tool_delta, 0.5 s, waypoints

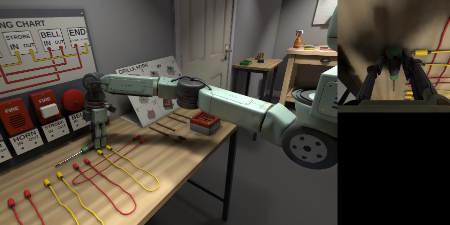R -324 424 644, -14 98 -15, 73 0 -68, 45. Base. Camera 449, -3 44 90, 100 6 0

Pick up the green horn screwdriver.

R500500500500500500482
